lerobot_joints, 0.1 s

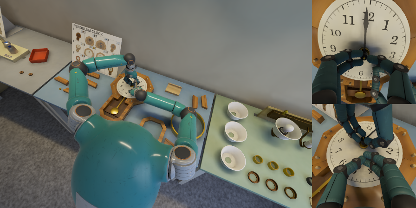R joints 91 19 -68 100 28 -69 149, 501 208 64, 56 52 -64, 69 -73 0, 0, tips 0 -4 145, 12 6 146, -12 4 147. L joints 94 68 -66 95 -91 89 -42, 543 248 63, 1 1 -100, -1 -100 -1, 7, tips 0 15 130, 12 -10 131, -12 -8 131. Torso joints 407. Base. Camera -109 -154 907, 55 16 -82, 38 -92 7
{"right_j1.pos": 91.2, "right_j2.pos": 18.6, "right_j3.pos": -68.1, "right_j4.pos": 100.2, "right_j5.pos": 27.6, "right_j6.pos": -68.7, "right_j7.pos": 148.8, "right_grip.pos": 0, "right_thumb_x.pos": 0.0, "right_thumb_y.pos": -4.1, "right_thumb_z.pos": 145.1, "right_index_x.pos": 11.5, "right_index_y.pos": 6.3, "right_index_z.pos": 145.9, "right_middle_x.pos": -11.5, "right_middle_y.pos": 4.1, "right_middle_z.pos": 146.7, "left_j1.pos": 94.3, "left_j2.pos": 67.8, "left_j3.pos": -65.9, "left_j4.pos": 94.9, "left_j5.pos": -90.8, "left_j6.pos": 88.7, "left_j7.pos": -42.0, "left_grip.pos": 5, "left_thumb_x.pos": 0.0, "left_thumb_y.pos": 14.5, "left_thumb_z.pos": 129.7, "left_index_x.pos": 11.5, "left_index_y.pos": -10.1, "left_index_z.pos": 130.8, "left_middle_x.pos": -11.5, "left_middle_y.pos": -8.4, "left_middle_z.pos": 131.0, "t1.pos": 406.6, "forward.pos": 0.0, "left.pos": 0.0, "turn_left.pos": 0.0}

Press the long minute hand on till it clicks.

{"right_j1.pos": 91.0, "right_j2.pos": 18.1, "right_j3.pos": -68.8, "right_j4.pos": 98.8, "right_j5.pos": 26.9, "right_j6.pos": -67.5, "right_j7.pos": 148.9, "right_grip.pos": 0, "right_thumb_x.pos": 0.0, "right_thumb_y.pos": -2.0, "right_thumb_z.pos": 144.7, "right_index_x.pos": 11.5, "right_index_y.pos": 6.1, "right_index_z.pos": 145.4, "right_middle_x.pos": -11.5, "right_middle_y.pos": 2.3, "right_middle_z.pos": 145.9, "left_j1.pos": 94.3, "left_j2.pos": 67.7, "left_j3.pos": -65.9, "left_j4.pos": 94.7, "left_j5.pos": -90.8, "left_j6.pos": 88.7, "left_j7.pos": -42.1, "left_grip.pos": 0, "left_thumb_x.pos": 0.0, "left_thumb_y.pos": 10.5, "left_thumb_z.pos": 128.4, "left_index_x.pos": 11.5, "left_index_y.pos": -4.2, "left_index_z.pos": 127.0, "left_middle_x.pos": -11.5, "left_middle_y.pos": -3.5, "left_middle_z.pos": 128.1, "t1.pos": 406.3, "forward.pos": 0.0, "left.pos": 0.1, "turn_left.pos": 0.0}
